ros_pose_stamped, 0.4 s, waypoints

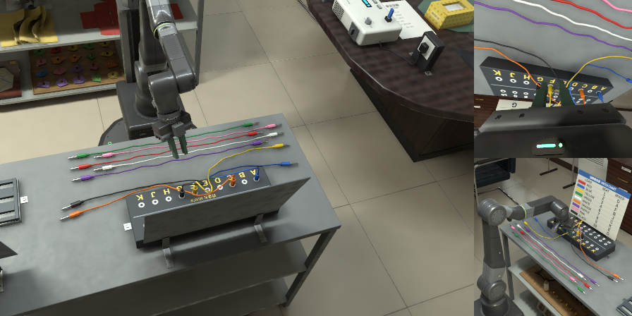R 563 -19 136, 39 14 -91, -34 94 0, 23. Base. Camera 1375 -250 1232, -54 29 -79, 33 94 12
pose: {position: {x: 0.5628, y: -0.0192, z: 0.1359}, orientation: {x: -0.171, y: 0.962, z: 0.037, w: 0.210}}
gripper: {position: 0.0227}
base: {forward: 0.0000, left: 0.0000, turn_left: 0.000}

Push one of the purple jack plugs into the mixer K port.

pose: {position: {x: 0.5349, y: -0.1049, z: 0.1410}, orientation: {x: -0.328, y: 0.943, z: 0.015, w: 0.049}}
base: {forward: -0.0001, left: 0.0000, turn_left: 0.000}
